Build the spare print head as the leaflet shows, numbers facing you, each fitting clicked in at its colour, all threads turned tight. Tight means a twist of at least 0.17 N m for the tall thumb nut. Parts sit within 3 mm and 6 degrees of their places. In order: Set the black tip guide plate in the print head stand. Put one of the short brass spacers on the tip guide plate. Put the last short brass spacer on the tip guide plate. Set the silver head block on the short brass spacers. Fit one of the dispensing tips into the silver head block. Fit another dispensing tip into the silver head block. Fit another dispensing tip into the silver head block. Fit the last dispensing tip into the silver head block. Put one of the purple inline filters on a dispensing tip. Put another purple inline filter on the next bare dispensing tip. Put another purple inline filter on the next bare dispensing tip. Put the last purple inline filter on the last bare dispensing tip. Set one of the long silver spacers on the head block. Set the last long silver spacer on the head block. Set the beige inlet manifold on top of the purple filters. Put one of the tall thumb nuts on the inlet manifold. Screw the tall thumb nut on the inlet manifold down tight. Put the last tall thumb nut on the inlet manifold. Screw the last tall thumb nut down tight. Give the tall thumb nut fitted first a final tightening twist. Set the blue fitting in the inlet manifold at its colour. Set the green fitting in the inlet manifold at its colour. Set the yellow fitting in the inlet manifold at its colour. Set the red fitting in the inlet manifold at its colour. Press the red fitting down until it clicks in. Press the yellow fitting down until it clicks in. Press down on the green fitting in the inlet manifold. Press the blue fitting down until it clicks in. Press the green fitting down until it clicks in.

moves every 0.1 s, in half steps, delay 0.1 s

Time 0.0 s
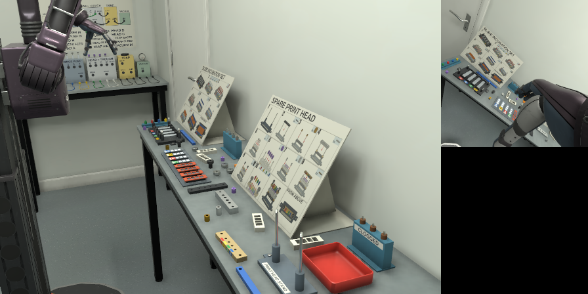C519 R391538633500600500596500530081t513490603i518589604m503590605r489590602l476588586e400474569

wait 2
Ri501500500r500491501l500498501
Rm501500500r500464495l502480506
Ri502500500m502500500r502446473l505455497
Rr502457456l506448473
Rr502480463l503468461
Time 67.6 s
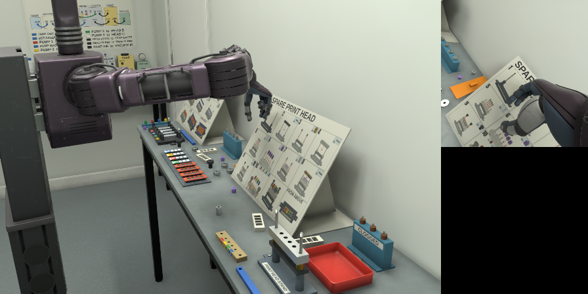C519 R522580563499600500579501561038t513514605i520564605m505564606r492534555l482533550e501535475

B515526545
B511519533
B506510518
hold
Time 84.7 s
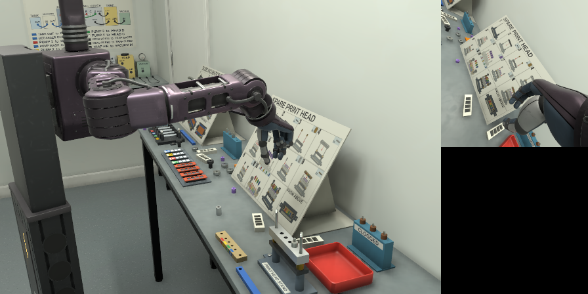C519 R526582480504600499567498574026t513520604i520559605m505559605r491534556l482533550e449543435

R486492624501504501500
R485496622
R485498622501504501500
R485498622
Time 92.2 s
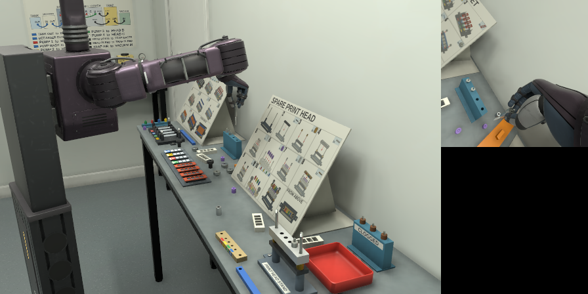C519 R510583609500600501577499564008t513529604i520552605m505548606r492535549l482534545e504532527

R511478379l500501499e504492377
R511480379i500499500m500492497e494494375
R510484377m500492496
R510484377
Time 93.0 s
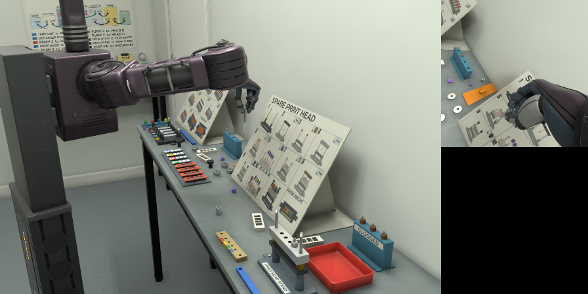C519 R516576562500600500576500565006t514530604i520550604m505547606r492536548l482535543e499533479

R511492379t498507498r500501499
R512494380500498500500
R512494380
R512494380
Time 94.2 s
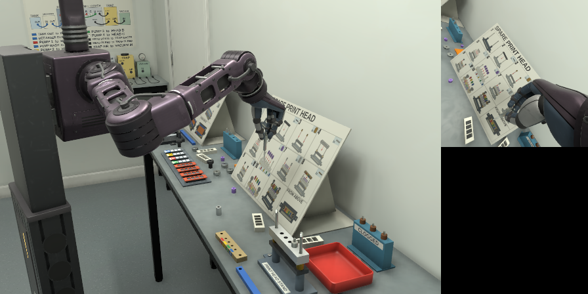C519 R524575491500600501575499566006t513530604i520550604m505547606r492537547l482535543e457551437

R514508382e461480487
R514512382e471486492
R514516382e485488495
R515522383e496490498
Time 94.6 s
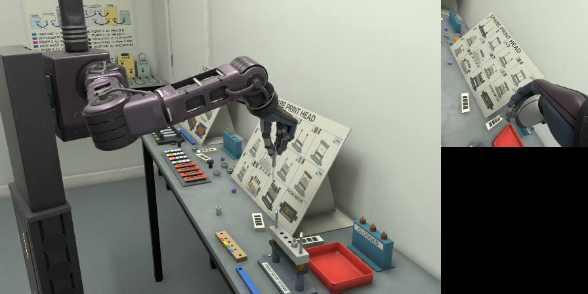C519 R527576468500600501575500566006t513530604i520550604m505547606r492537547l482535543e449547434

R512532389e501488499
R512540397e511494503
R509548418
R507554448
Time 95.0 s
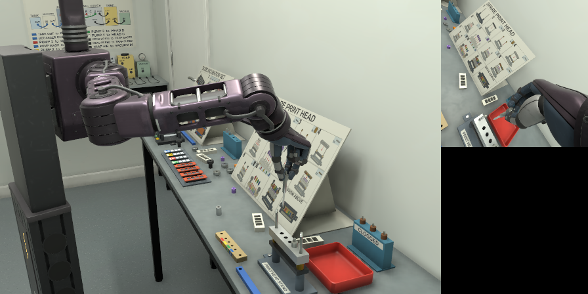C519 R530582445500600501575499566006t513530604i520550604m505547606r492537547l482535543e449545434

R505552473499498499500
R502544490
R500528500
R498514504
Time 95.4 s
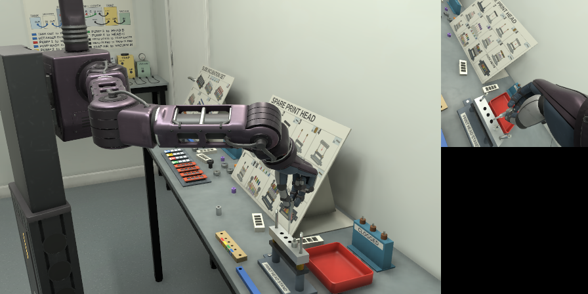C519 R531592438500600501574499567006t513530604i520550604m505547606r492537547l482535543e451548435

hold
hold
R500498503
hold
R500498503499500496500
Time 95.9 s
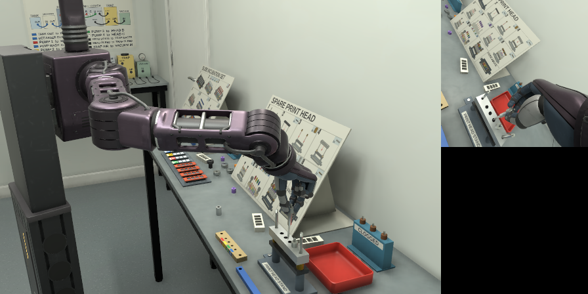C519 R531594438500600501575499567006t513530604i520550604m505547606r492537547l482535543e451548435

R500498503499500493500
R500502503499500493500
R500506503499500496500
R500510503
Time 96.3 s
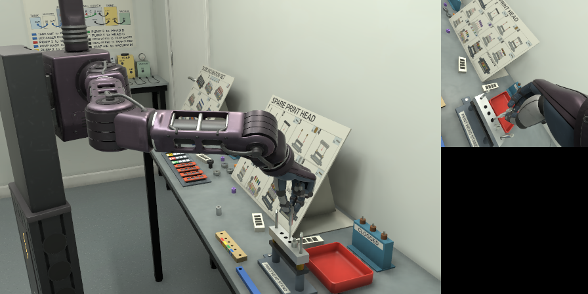C519 R531594438504600500574497567006t513530604i520550604m505547606r492537547l482535543e449548435

R500514503
R500516503
R500516503
R500516503
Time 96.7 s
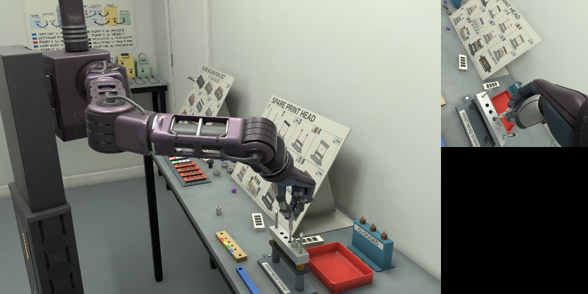C519 R531597437504600500574497567006t513530604i520550604m505547606r492537547l482535543e449549435

R500518503
R500518503
R500516503
R500510503
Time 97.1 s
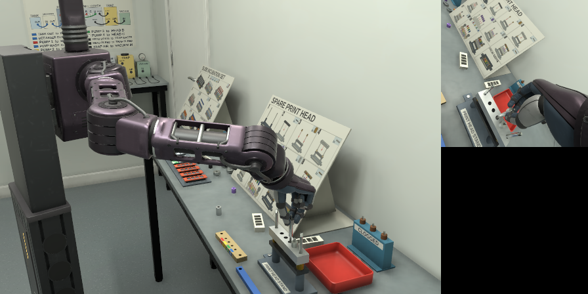C519 R531601437504600500574497567006t513530604i520550604m505547606r492537547l482535543e449550435

hold
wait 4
R500500506
hold
hold
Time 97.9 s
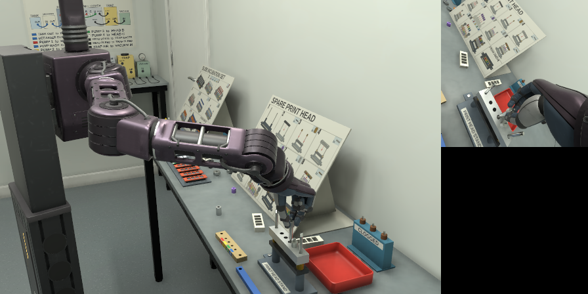C519 R531602438505600500574497567006t513530604i520550604m505547606r492537547l482535543e450550435

R500498503
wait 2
R499502501500500497500
R497506500
R497508500
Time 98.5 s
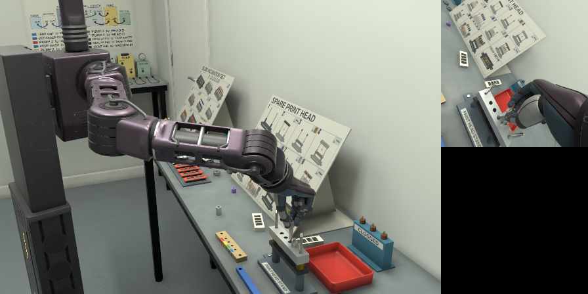C519 R531602438505600500574496567006t513530604i520550604m505547606r492537547l482535543e449551435

R499510501501500499500
R500512503
R500514503
R500520503
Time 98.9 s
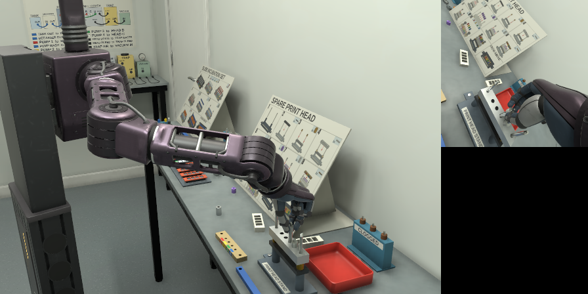C519 R531605437506600501574495567006t513530604i520550604m505547606r492537547l482535543e449552435

R500528503
R501528504
R500524503
hold
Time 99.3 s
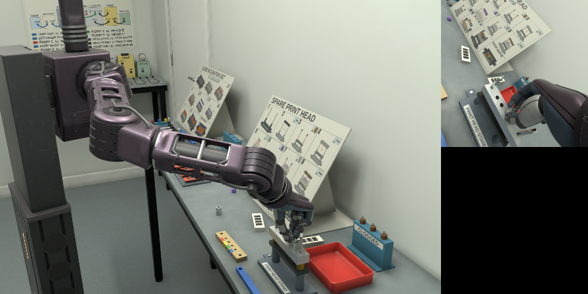C519 R531610437506600501574495567006t513530604i520550604m505547606r492537547l482535543e450553435

R500504503
hold
hold
Rt498504499m500496498
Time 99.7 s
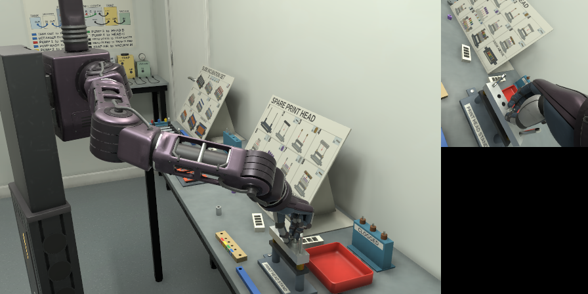C519 R531611437506600501574495567006t513530604i520550604m505547606r492537547l482535543e450554435

Rt501500500m500499500
Rt500498500i500502500m500502500
Rt500496500i500505500m500504500
Rt499491500i500510501m500512499r500500501l500500501
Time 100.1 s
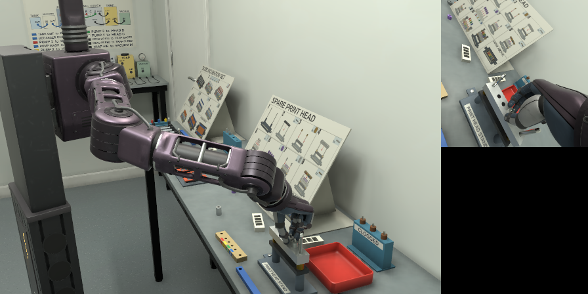C519 R531611437506600501574495567009t513528605i520551604m505549606r492537547l482535543e450554435

Rt499490500i500507501r500498505l501498504
Rt500491499i500503501m500506499r500499503l500499503
Rt500498500r500498505l501498504
Rr500500503l500499503
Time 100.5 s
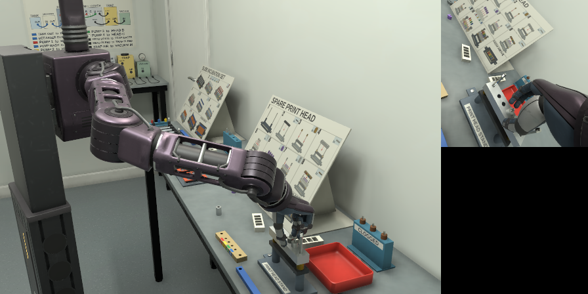C519 R531611437506600501574495567028t513518604i520559605m505559605r492535551l482534546e450554435

Rl501499503
Rr500500502
Rt500501500l500500501
R498488504l500500501
R498470504r500499501
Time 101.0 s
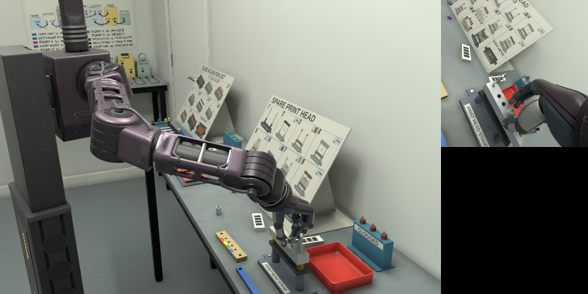C519 R531611437506600501574495567026t513520605i520558605m505559605r492535554l482533550e450554435

R498452504
R500438503
R498438507
R497446514
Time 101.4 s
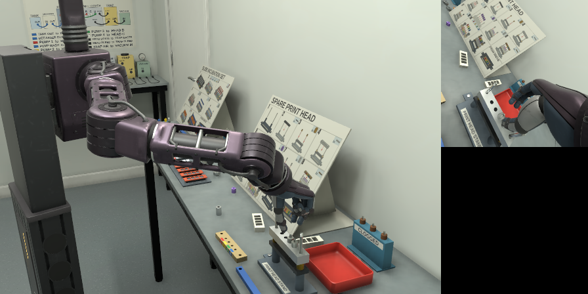C519 R531601438506600501574495567026t513520605i520558605m505559605r492534555l482533550e449551435

R494454535
R492460562
R490464590
R487470610
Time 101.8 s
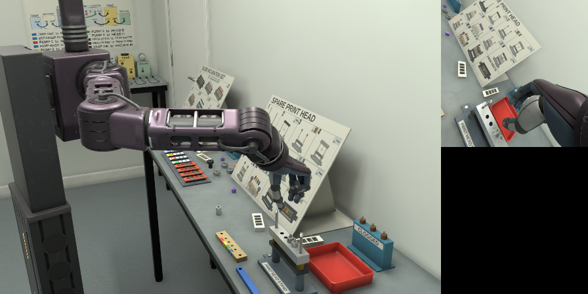C519 R530592448506600501574495567026t513520605i520558605m505559605r492534555l482533550e445547434

R486474621500502500500
R486480624e503486500
R486484624501500501500
R487488625501500501500
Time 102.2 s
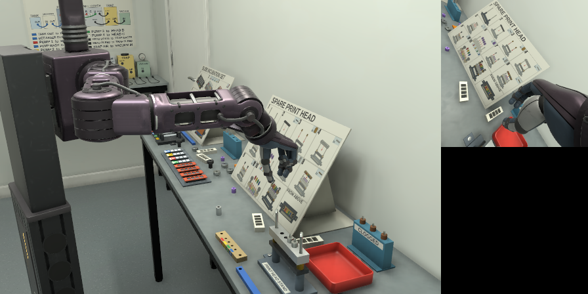C519 R527588468506600500575495566026t513520605i520558605m505559605r492534555l482533550e444544433

R485492625
R485494625
R486494624501500501500
R485496625e571510524
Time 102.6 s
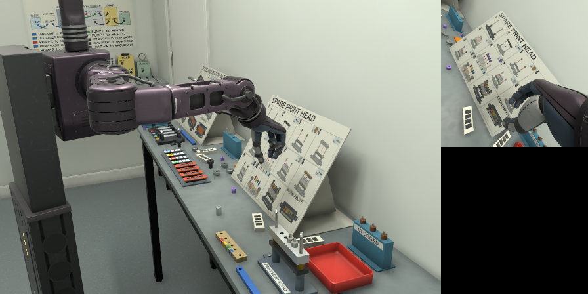C519 R524586491506600500575496566026t513520605i520558605m505559605r492534555l482533550e451541435

R485500625500502503500
R486500624
R485502625501502501500
R485502625
